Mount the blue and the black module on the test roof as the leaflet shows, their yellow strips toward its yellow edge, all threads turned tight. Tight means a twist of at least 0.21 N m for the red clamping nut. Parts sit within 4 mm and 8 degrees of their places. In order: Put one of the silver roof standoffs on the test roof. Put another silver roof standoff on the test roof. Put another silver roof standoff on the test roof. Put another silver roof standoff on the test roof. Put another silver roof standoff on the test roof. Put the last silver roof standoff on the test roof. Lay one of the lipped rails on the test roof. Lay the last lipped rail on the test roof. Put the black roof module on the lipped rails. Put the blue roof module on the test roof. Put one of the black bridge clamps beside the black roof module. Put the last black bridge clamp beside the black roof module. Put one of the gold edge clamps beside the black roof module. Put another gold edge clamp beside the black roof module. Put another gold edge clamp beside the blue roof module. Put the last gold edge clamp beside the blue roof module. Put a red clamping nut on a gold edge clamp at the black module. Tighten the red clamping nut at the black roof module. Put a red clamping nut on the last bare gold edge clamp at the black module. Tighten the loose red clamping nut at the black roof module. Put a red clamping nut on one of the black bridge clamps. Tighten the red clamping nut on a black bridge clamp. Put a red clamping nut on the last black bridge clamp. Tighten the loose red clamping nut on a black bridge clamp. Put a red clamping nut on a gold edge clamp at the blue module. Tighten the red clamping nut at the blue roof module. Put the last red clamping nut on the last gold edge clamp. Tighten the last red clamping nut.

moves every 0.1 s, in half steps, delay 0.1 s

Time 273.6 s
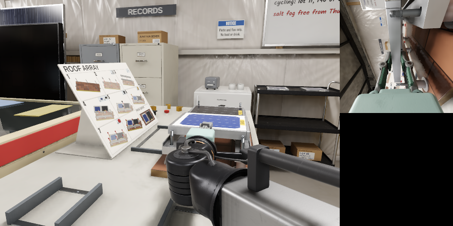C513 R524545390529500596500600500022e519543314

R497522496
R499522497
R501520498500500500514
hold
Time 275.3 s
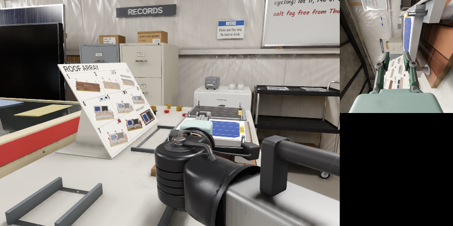C513 R519535377529500596500600500036e516536302

R497422487
R497456492
R499478497
hold
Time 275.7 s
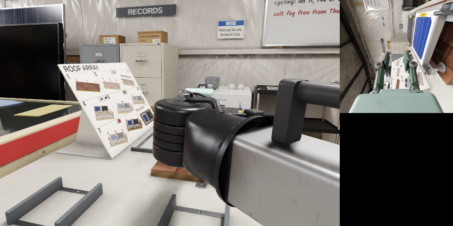C513 R519522375529500596500600500036e516523300

hold
hold
hold
B502500500
B506501501
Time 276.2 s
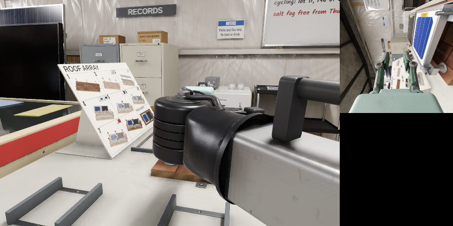C513 R519522376529500596500600500036e516523300

B512502502
B518501502
B525502503
B531503504
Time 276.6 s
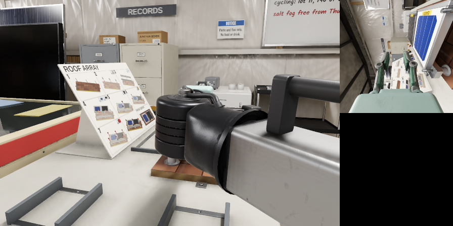C513 R520522381529500596500600500036e517523304

B536503505
B541504505
B547504506
B552503507
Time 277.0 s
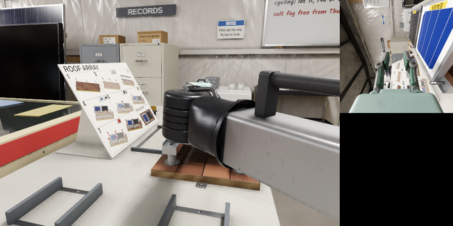C513 R521522395527500596500600500036e519523318

B556504507
B560504507
B563504508
B566504509
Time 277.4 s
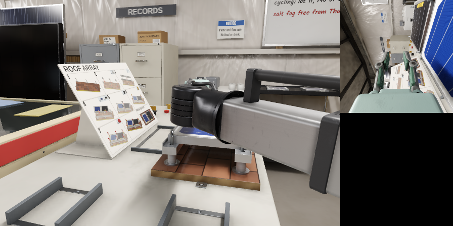C513 R524522418525500597500600500036e523523339

B569503509
B571503509
B572503509
B573502510
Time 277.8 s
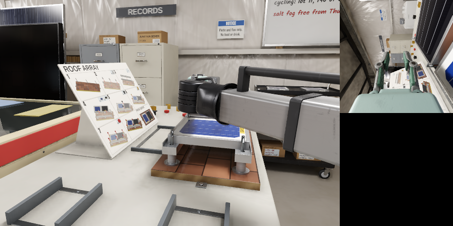C513 R527522444523500597500600500036e529523365

B574501510
B574501509
B573501509
B571500509
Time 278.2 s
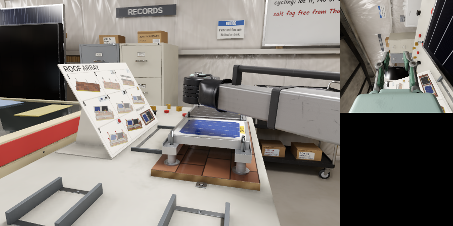C513 R531522473520500598500600500036e534523394

B569499509
B566499509
B564499508
B560498508
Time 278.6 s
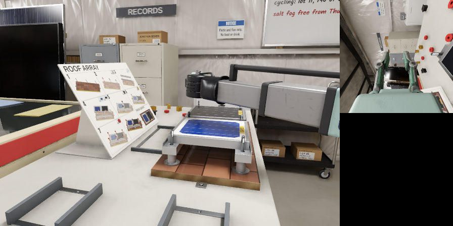C513 R534522498517500598500600500036e540523420

B556498507
B552498507
B548498506
B542498505
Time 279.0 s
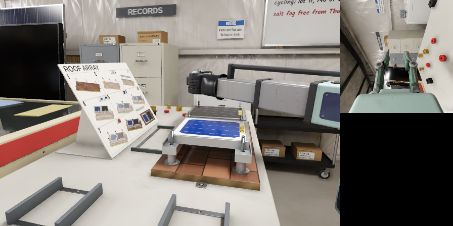C513 R537522519515500599500600500036e544523442

B536498505
B531498504
B526498503
B519499502
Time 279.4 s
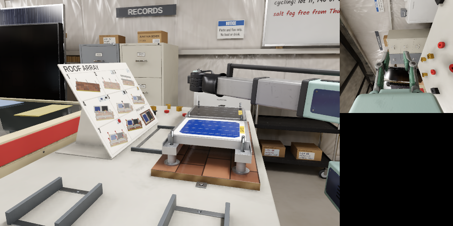C513 R539522532514500599500600500036e547523456

B512499502
B506499501
hold
hold
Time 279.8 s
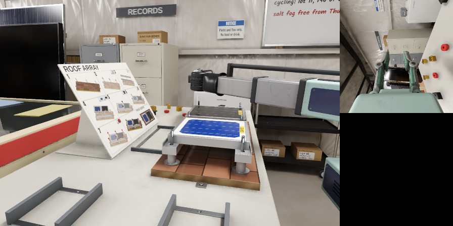C513 R540522536513500599500600500036e549523461

hold
hold
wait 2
R487504503490502502508
R472510506478504504500
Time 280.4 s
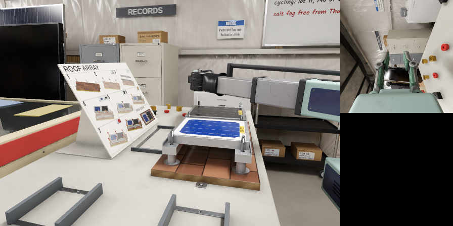C513 R540522536513500599500600500036e549523461

R450516510461508507500
R433522513446510508500
R420526515435512512500
R416526515433512513500
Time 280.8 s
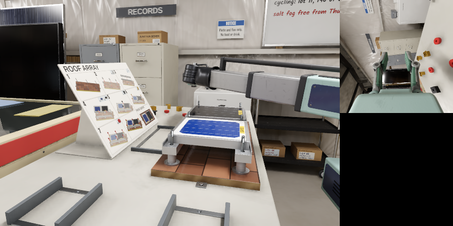C513 R533524538517518597497598482044e541516464

R414528514431512516500
R413528511431512516500
R413526511430512518500
R413526511432512519500
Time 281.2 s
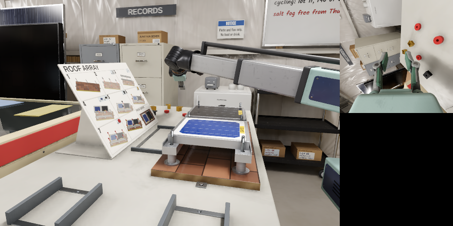C513 R519529540520554581486584447044e525502476

R413524511434512520500
R413524511433512522500
R413524511433512522500
R415526512434512524500
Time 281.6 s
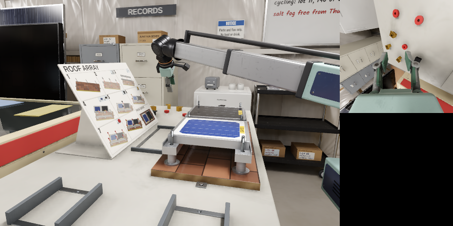C513 R505533542518583553474556421044e512491494

R415534512435514525500
R418550512437514526500
R432580510448510523500
R451602508460508517500
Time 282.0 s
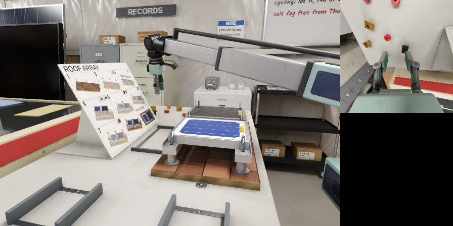C513 R491538544508598518462520410044e502487515

R473596504
R486574502
R496544500496502503500
R500524500
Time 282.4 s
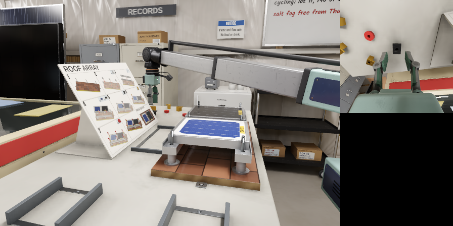C513 R484553545501600500458501409044e500500526

hold
R500504500
hold
hold
hold
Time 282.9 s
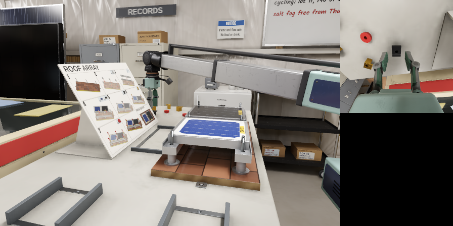C513 R484556545500600500458500409044e500502526

hold
hold
R499500497
hold
hold
R500500500
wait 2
R500514500500502500500
R500526500500504500500
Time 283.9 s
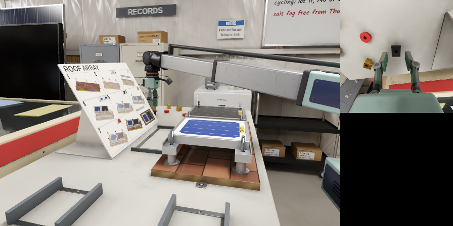C513 R484556545500600500458500409044e500502526

R500536500500506500500
R502534501500506500500
hold
R500512500
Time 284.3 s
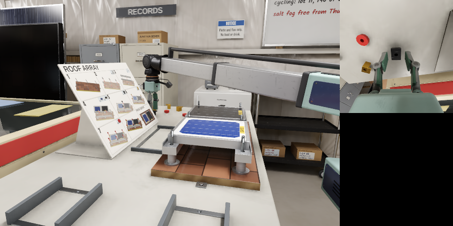C513 R484561545500600500455500410044e500507526

hold
R500502500500500500472
hold
hold
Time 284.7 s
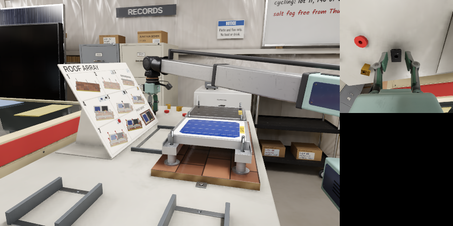C513 R484562545500600500455500411044e500508526

hold
hold
hold
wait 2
R500480500
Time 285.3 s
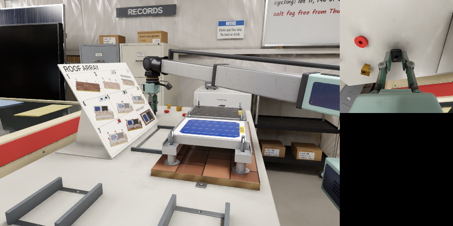C513 R484563545500600500455500411025e500508526

R501456498
R507428490500504500500
R515412479500508500500
R533414454500516500500
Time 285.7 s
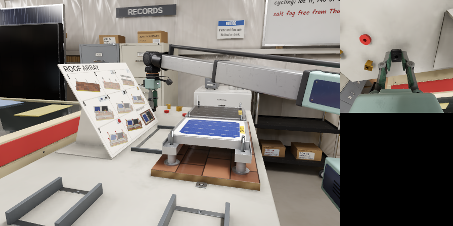C513 R485555544500600500454500411025e500503525

R549424431500526500500
R562434410500534500500
R570440399500538500500
R575446394500538500500
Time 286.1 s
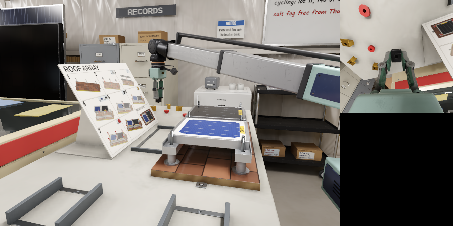C513 R493542533500600500441500419025e507491516

R576452391498540499500
R579462390498540499500
R580472388498542499500
R581484386500542500500
